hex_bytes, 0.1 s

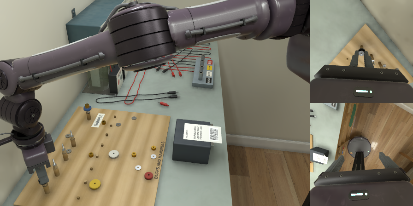R 461 313 857, 0 100 0, 95 0 30, 110. L -280 558 465, 0 100 0, -50 0 87, 17. Base. Camera 635, 1 58 82, 100 -1 0

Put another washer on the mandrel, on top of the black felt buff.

80080080080080080000080080D80A800800800FFF800800800
